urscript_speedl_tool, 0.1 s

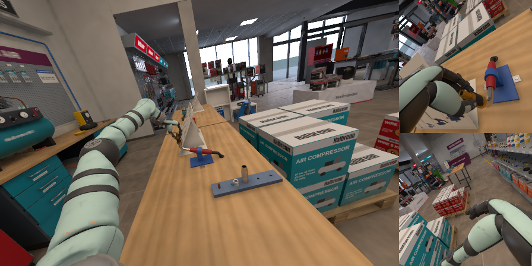R 349 98 -99, 13 37 92, 97 13 -19, 81, tips 13 -10 103, 18 89 104, 3 90 105. L -172 257 640, 0 100 -1, -81 -1 -59, 9, tips 13 -31 103, 20 -54 105, 5 -51 104. Base. Head 47 12. Camera 438, -7 37 92, 98 19 0

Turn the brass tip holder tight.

speedl(in_tool([0.000, 0.000, 0.000, 0.00, 0.00, 0.00]), a=5) # right
rq_move(0) # right
set_thumb([0.000, 0.000, 0.000]) # right
set_index([0.000, 0.000, 0.000]) # right
set_middle([0.000, 0.000, 0.000]) # right
speedl(in_tool([-0.006, -0.002, -0.009, 0.03, 0.02, 0.05]), a=5) # left
rq_move(255) # left
set_thumb([0.000, 0.000, 0.000]) # left
set_index([0.000, 0.000, 0.000]) # left
set_middle([0.000, 0.000, 0.000]) # left
set_base([0.000, 0.000, 0.00])
set_head([0.00, 0.00])
